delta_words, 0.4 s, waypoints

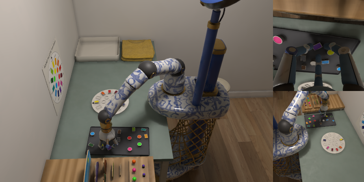R -166 1217 868, 0 100 0, -92 0 39, 34, tips 0 -25 147, 22 13 147, -22 12 147. Base. Camera 1262, 0 67 74, 100 0 0

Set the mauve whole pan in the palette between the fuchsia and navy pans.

R left 1 down 18 away 2 cw 1i500500500m500500500 B500500500
